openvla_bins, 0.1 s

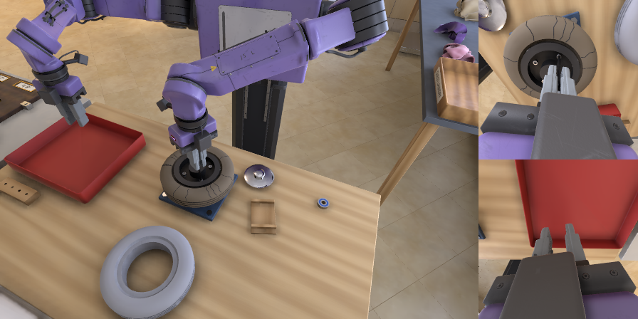R -438 -109 725, -2 68 73, -98 -17 13, 25. L -102 6 660, -2 68 74, -76 47 -45, 8. Base. Camera 637, 2 -68 -73

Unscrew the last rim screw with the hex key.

128 128 128 128 128 128 67 128 128 128 127 158 161 0 128 128 128
